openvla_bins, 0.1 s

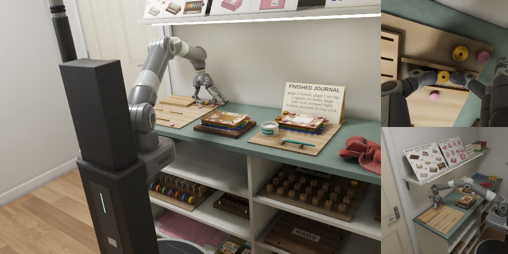R 95 -132 1921, 20 92 32, 88 -3 -47, 21, tips 0 -25 158, 30 108 170, 0 19 160, -30 111 168. Base. Camera 1435, -11 -92 -37

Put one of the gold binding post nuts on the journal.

128 127 127 128 128 128 9 128 128 128 128 128 128 128 128 128 128 128 128 128 128 128
